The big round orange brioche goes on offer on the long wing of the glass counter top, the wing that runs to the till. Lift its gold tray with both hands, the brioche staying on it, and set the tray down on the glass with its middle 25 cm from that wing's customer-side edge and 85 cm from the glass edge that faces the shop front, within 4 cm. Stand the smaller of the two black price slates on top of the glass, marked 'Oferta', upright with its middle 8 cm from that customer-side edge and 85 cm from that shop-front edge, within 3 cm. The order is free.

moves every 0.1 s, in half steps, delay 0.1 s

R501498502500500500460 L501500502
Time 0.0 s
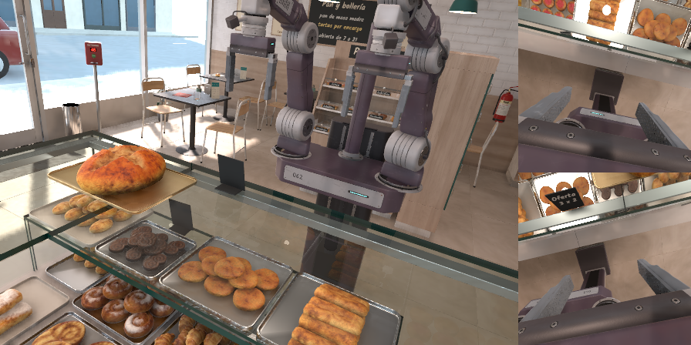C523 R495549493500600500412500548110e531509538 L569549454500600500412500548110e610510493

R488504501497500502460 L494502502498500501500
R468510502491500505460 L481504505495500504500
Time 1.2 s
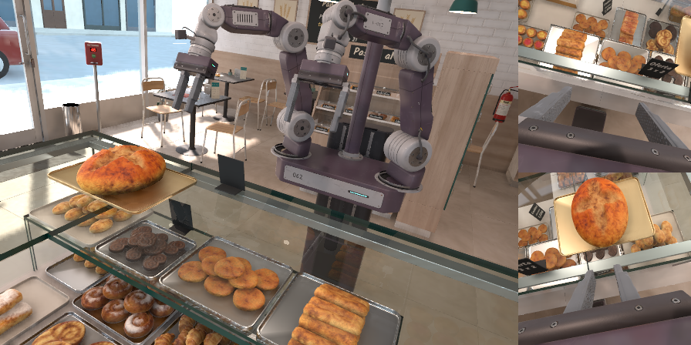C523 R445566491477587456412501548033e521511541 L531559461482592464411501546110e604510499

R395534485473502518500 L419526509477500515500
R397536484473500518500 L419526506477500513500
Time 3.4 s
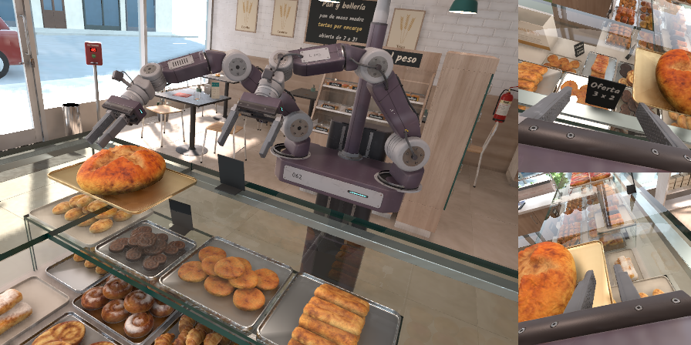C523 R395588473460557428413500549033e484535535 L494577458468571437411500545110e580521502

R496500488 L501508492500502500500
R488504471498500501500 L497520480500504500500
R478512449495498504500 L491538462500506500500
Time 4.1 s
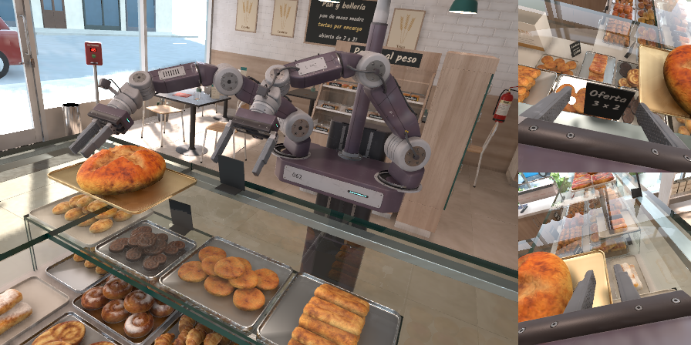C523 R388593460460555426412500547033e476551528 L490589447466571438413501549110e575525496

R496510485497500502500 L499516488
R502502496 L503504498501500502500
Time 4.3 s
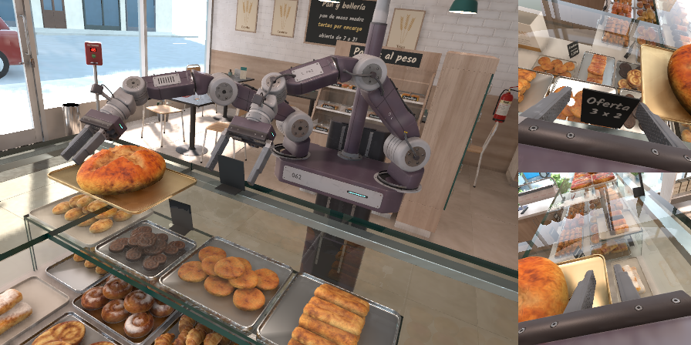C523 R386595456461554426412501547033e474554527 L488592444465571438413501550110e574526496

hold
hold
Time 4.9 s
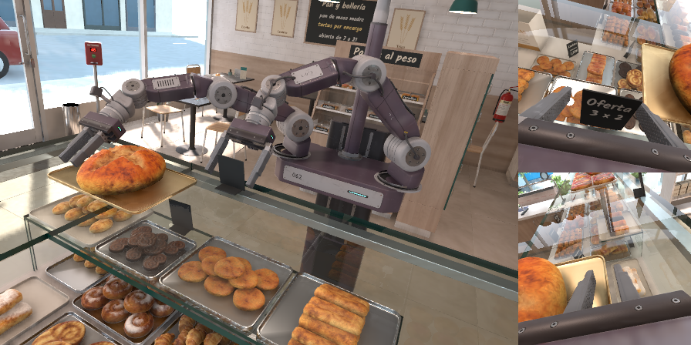C523 R386596456460553425412500547033e474555527 L488592444465571439413500550083e574526495

R507508502
R506508501
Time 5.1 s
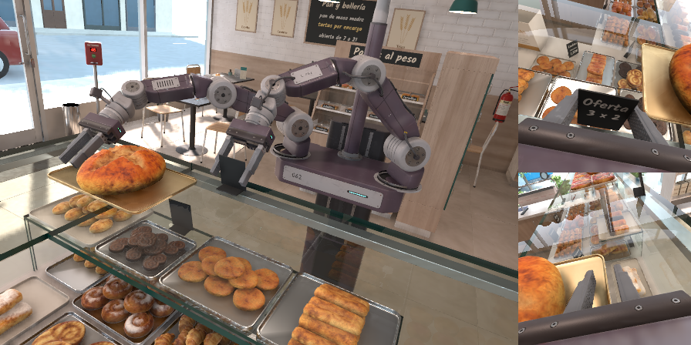C523 R386597456460553425412500547033e474555527 L488592444465571439413500550074e574526495

R506510501 L506498501500500500496
R504498502
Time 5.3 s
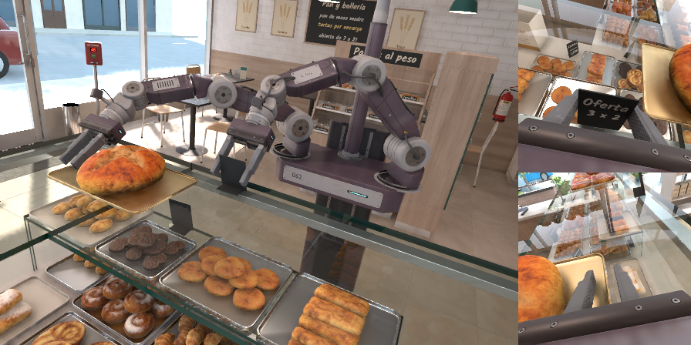C523 R386597456460552425412500547033e474555527 L489592444465571439413500550074e574526495

L500500500
hold
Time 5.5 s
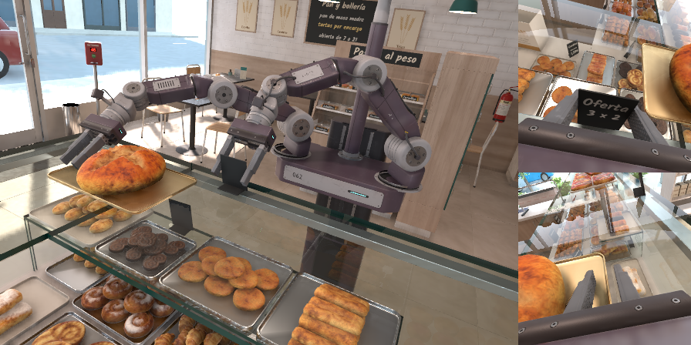C523 R386597456460553425412500547033e474556527 L489592444465571439413500550074e573526495

hold
hold
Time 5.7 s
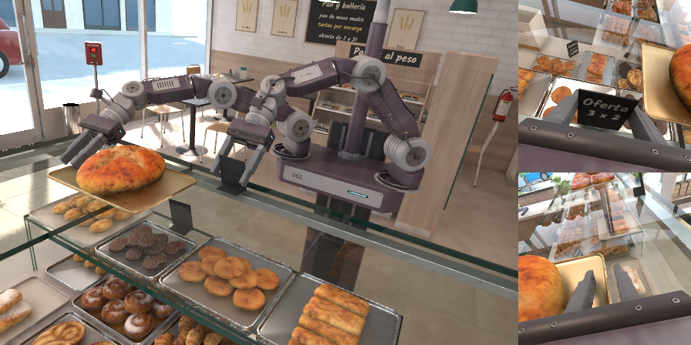C523 R386597456460553425412500547033e474555527 L488592444465571439413500550074e573526495

hold
R506498501500500500467
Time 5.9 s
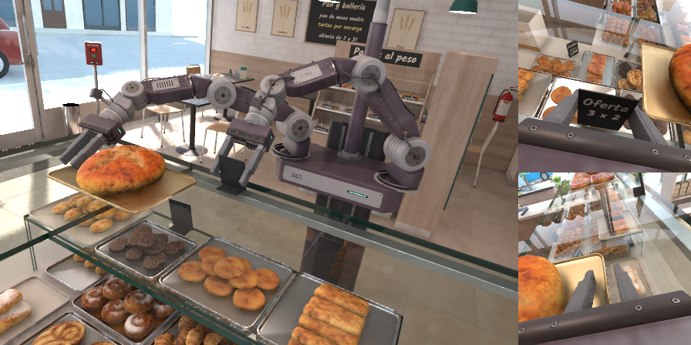C523 R386597456460553425412500547033e474555527 L488592444465571439413500550074e574526495

hold
hold
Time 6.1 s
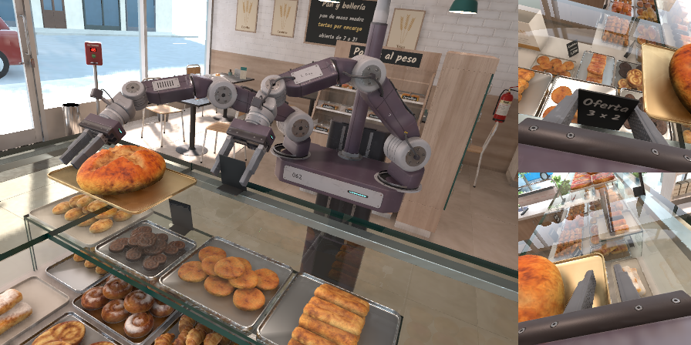C523 R386597456460553425412500547033e474555527 L488592444465571439413500550074e574526495

hold
hold
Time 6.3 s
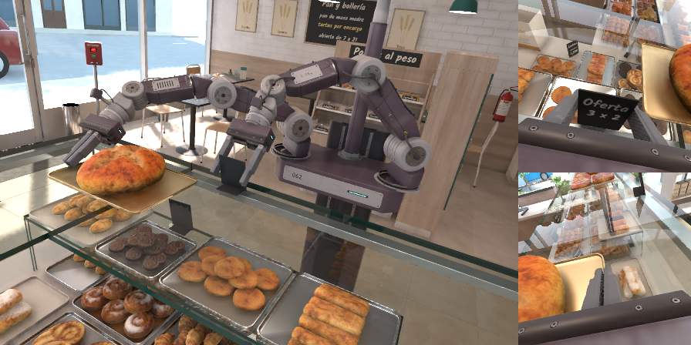C523 R386597456460553425412500547002e474555527 L488592444465571439413500550074e574526495

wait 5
L504498502
hold
hold
hold
L510488497
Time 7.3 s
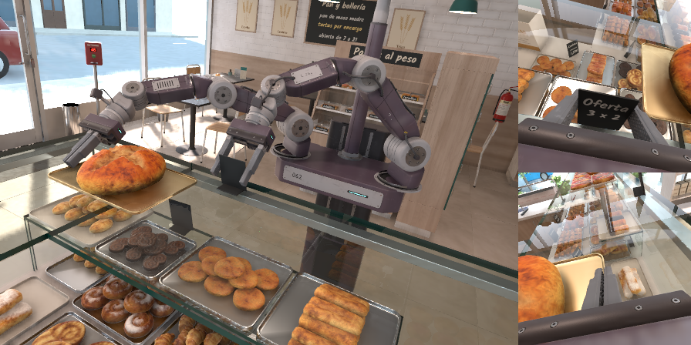C523 R386597456460553425412500547002e474555527 L488592444465571439413500550074e574526495

L521476491
L547468479
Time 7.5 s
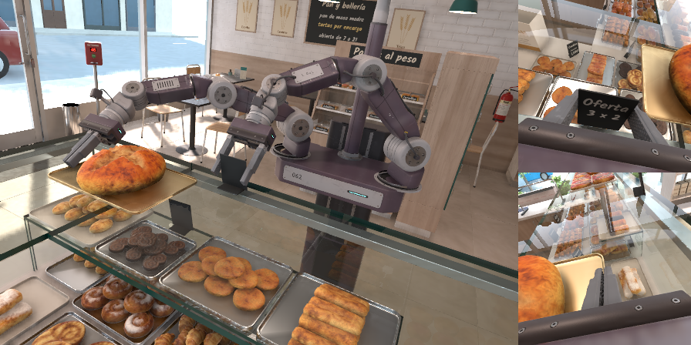C523 R386597456460553425412500547002e474555527 L490590443465571439413500550074e575525495

L570470466
R506498501 L587476456500498500500
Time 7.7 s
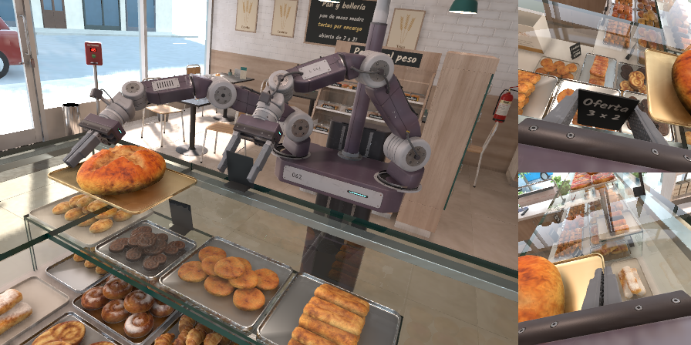C523 R386597456460553425412500547002e474555527 L497587440465571439413500550074e581520494

L595482450
L598488450
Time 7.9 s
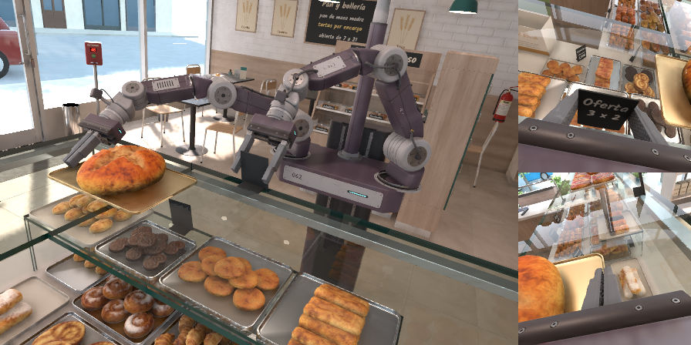C523 R386597456460553425412500547002e474556527 L506585435465571439413499550074e589516493

L599492449
L599498449
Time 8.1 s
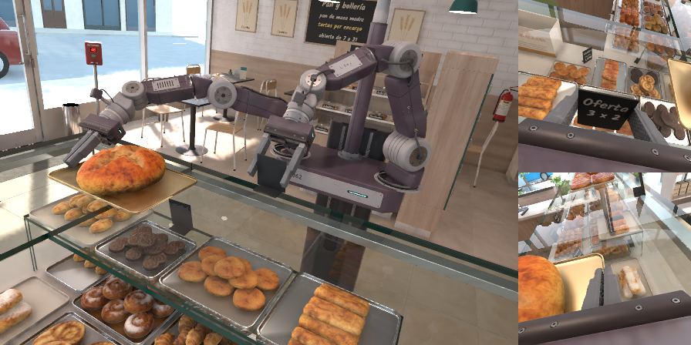C523 R386597456460553425412500547002e474556527 L514584431465571439413499550074e593515493

L598502450
L593506454499496498500
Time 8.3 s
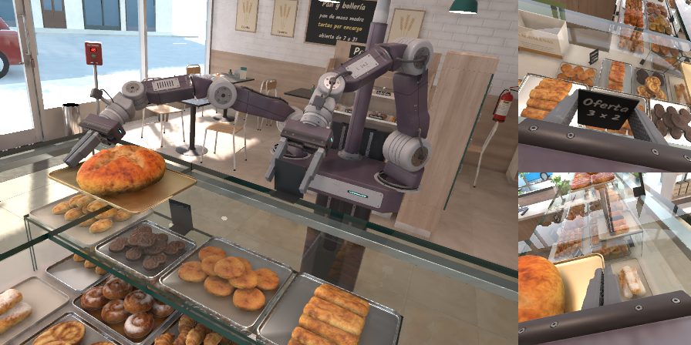C523 R386597456460553425412500547002e474556527 L526584424465571439413499550074e603511493

L587510456
L576514462
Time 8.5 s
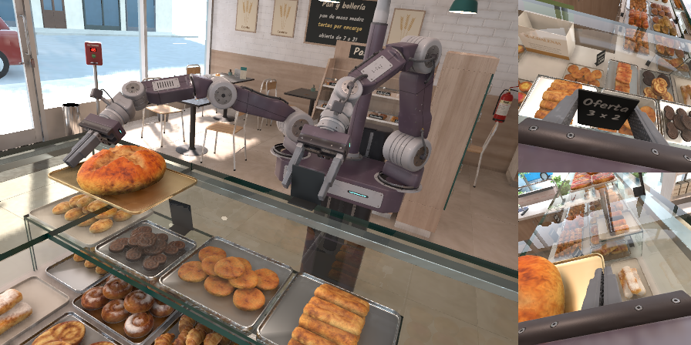C523 R386597456460553425412500547002e474556527 L533585420465571438413500549074e605511493

L564516468
L549520478
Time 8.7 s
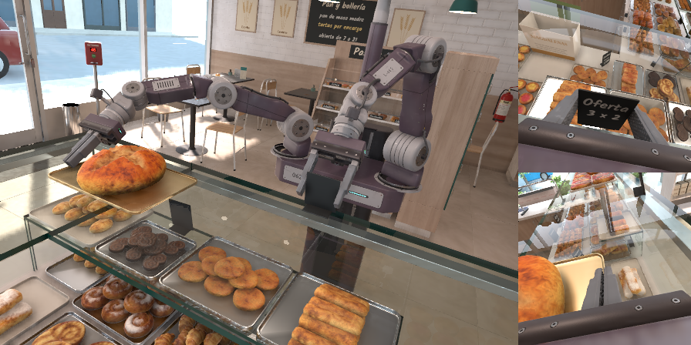C523 R386597456460553425412500547002e474556527 L542587415466571438413500548074e609510493

L536522485
L521520491
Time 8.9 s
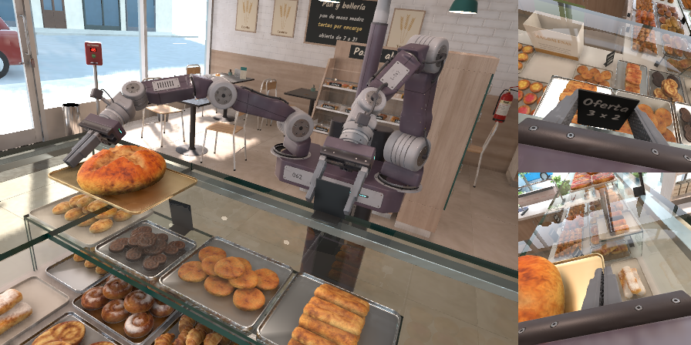C523 R386597456460553425412500547002e474556527 L545590414466571438412500548074e610510493

L512516496
hold
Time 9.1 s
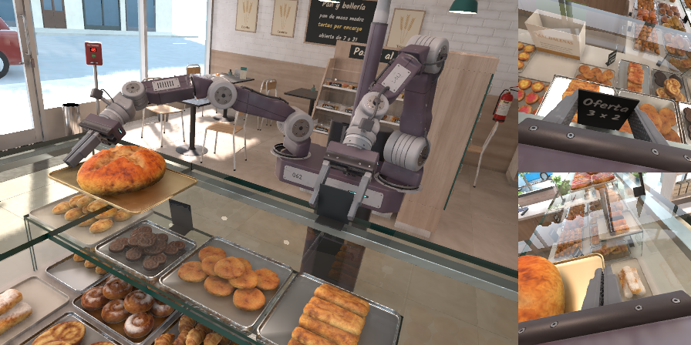C523 R386597456460553425412500547002e474556527 L546592413466571438412500548074e610510492

hold
hold
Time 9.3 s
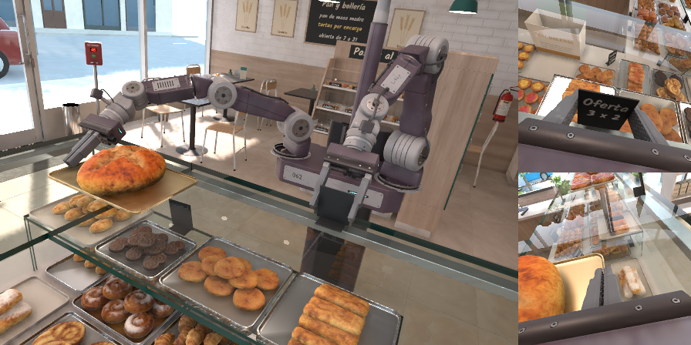C523 R386597456460553425412500547002e474556527 L546592413466571438412500548074e610510492

L504500502500500500536
hold
L504500499
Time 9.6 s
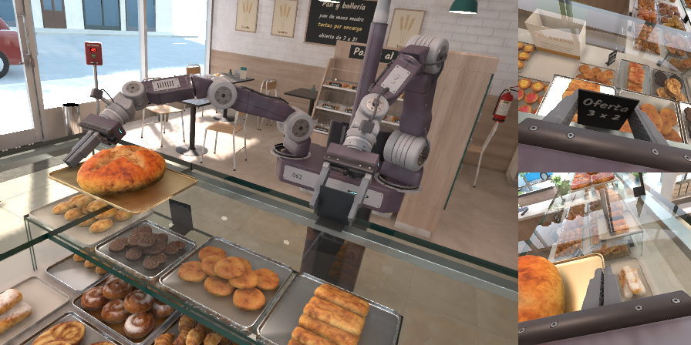C523 R386597456460553425412500547002e474556527 L546592413466571438412500548086e610510492

hold
hold
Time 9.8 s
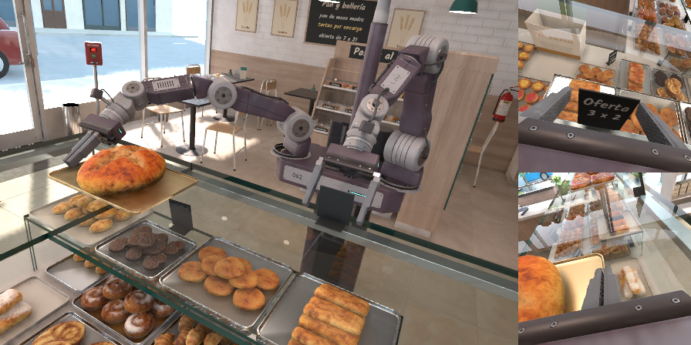C523 R386597456460553425412500547002e474556527 L547592413466571438412500548110e610510492

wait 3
L504496502
L507486510
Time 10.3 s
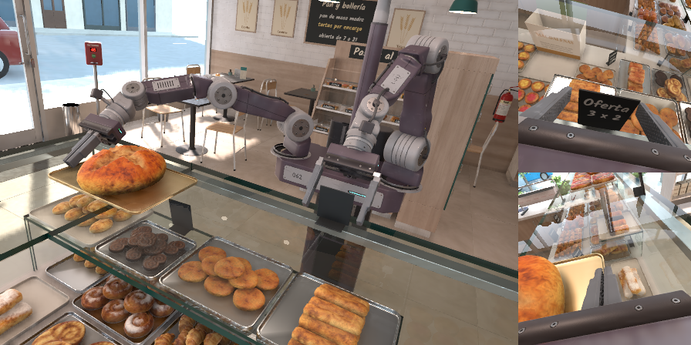C523 R386597456460553425412500547002e474556527 L547592413466571438412500548110e610510492

L512474519
L520456533
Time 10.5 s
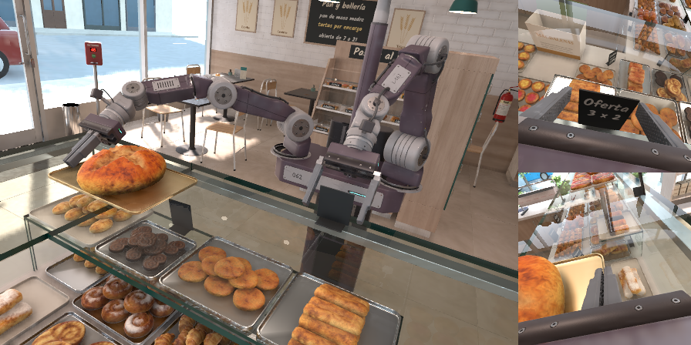C523 R386597456460553425412500547002e474556527 L547590414466571438412500548110e612509494

L523440546
L501436557
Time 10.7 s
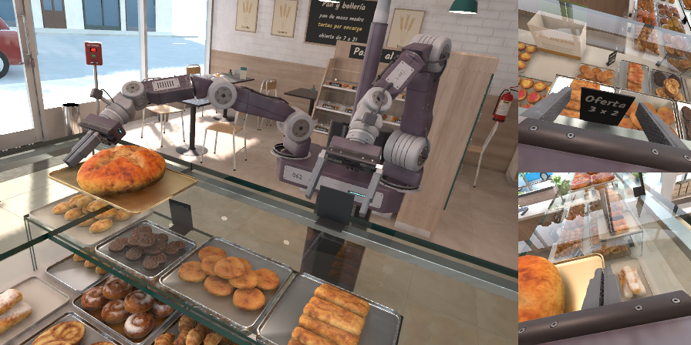C523 R386597456460553425412500547002e474556527 L549585418466571438412500548110e617508499

L470442563500500500460
L435458560498500501460
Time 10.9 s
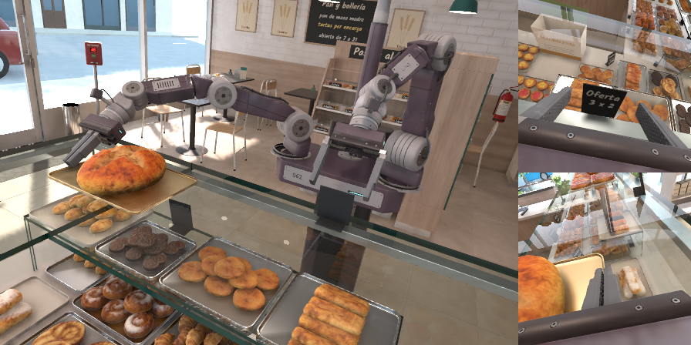C523 R386597456460553425412500547002e474556527 L549580422466571438412500548110e619508501

L412474553497500502460
R503498500500500500500 L398486545497500502460
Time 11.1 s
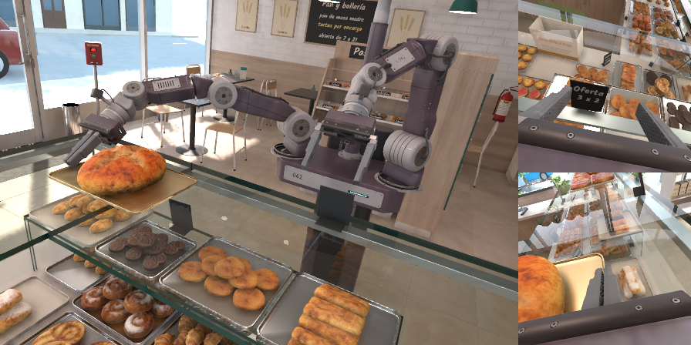C523 R386597456460553425412500547002e474556527 L540575430466570437412500548083e616508500

L395492540495500504463
L394496536494500505500
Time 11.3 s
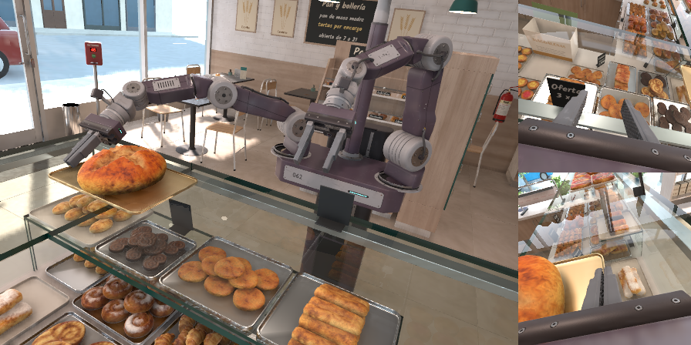C523 R386597456460553425412500547002e474555527 L532573433466569436412501547058e613509499

L393498532494502505500
L392502527492502506500
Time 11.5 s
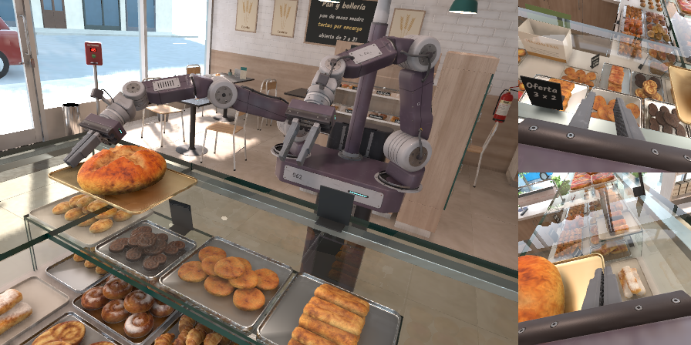C523 R386597456460553425412500547002e474555527 L521573437466567434412501547033e604510498

L390506524490502507500
L390512521490500507500
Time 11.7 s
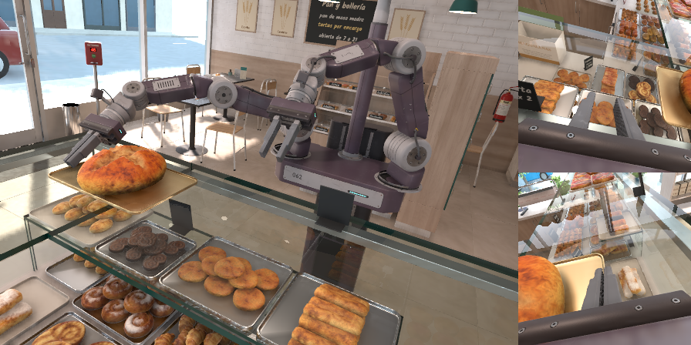C523 R386597456460553425412500548002e474555527 L509573440465565433412501547033e595513498

L391516518490500507500
L391522513489502509500
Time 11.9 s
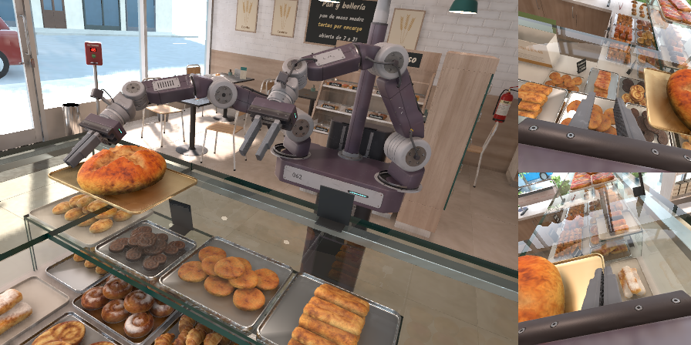C523 R386597456460553425412500548002e474555527 L495575443464562430411501546033e579522498

L394528506489502509500
L399538500489502509500
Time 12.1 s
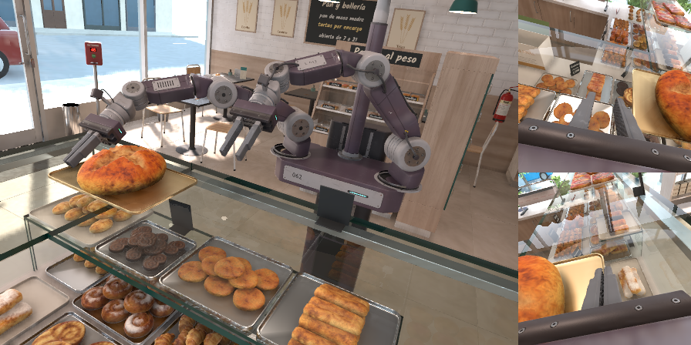C523 R386597456460553425412500548002e474555527 L486577444463559428411501546033e574525498

L407548493488502507500
L426554486489502506500
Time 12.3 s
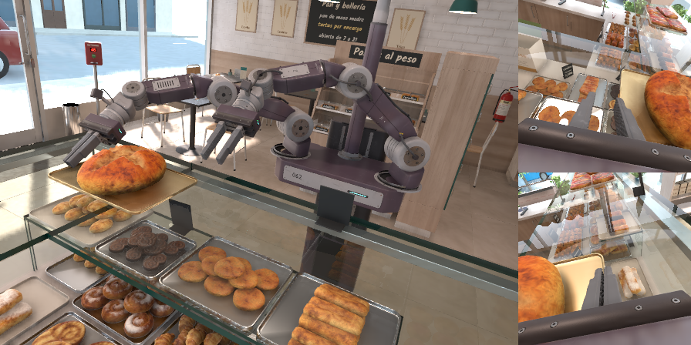C523 R386597456460553425412500548002e474555527 L475581444462556426411500546033e565535499

L448554485492502506500
L471544485
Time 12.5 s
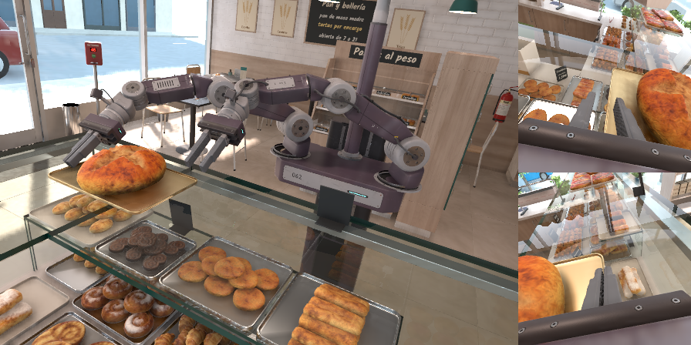C523 R386597456460553425412500547002e474555527 L465589443461552424411501546033e555550498

L487530487
L498514491
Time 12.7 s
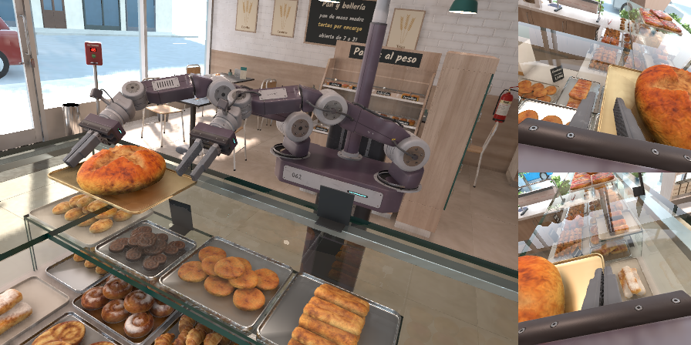C523 R386597456460553425412500547002e474555527 L462593441460551424411500547033e554555498

hold
hold
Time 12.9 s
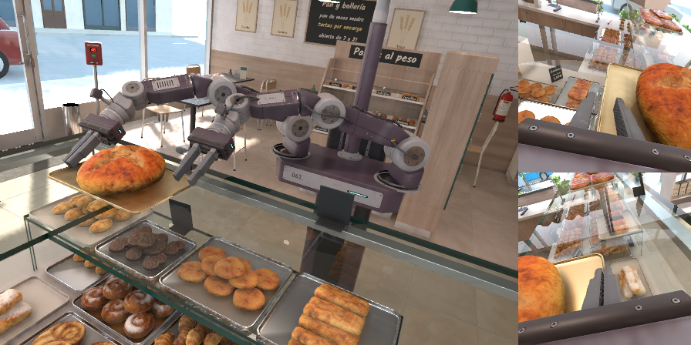C523 R386597456460553425412500547002e474555527 L462594440460551424412500547033e553555497

L504498502
hold
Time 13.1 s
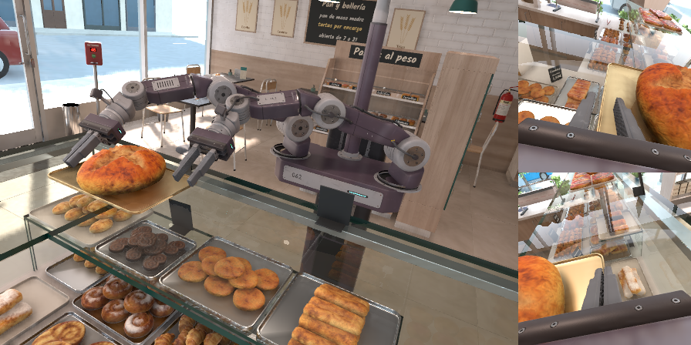C523 R386597456460553425412500548002e474555527 L462594440459550424412500547033e553555497

hold
L506500501
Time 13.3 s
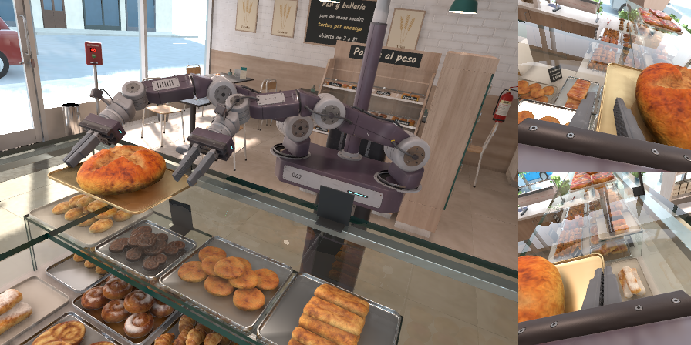C523 R386597456460553425412500548002e474555527 L462594440459550424412500547033e553555497

L506504501
L506508501
